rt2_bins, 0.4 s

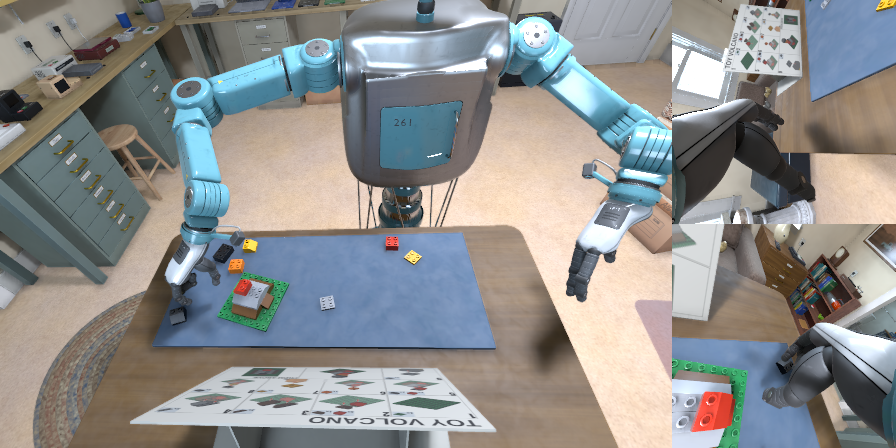R 508 -529 87, 0 0 -100, 68 -74 0, 34, tips 15 13 124, 15 80 125, 6 44 74. L 561 241 156, 28 20 -94, -57 82 0, 96, tips 15 12 123, 21 -106 124, 4 -106 125. Base. Camera 884 -181 685, -68 -6 -73, 1 100 -9

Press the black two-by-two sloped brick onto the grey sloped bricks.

0 137 81 113 167 84 54 164 128 128 128 128 128 128 128 128 128 128 128 128 128 128 128 0 128 128 128 128 128 128 128 128 128 128 128 128
